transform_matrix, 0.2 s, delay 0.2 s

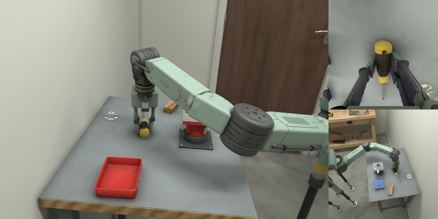R 781 -193 23, 0 -14 -99, 100 -1 0, 32. Base. Camera 804 616 473, -10 -90 -43, -99 9 4
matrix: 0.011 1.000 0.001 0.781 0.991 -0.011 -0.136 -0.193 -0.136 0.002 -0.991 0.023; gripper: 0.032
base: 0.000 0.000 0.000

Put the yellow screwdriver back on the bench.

matrix: 0.011 1.000 -0.002 0.781 0.991 -0.011 -0.136 -0.193 -0.136 0.000 -0.991 0.023; gripper: 0.052
